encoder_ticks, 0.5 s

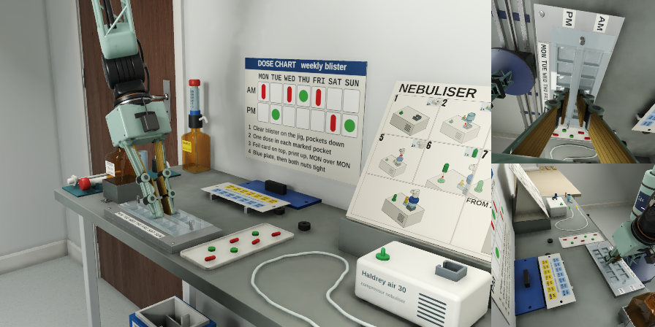R joints -43 56 103 -28 42 -22, 597 389 43, 1 -42 -91, 100 0 1, 18. Torso joints 219. Camera 49 -508 408, 65 72 -24, 74 -67 0
1557,2685,3219,1733,2522,1792,18,219

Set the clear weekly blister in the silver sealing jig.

1557,2689,3218,1731,2519,1795,28,219
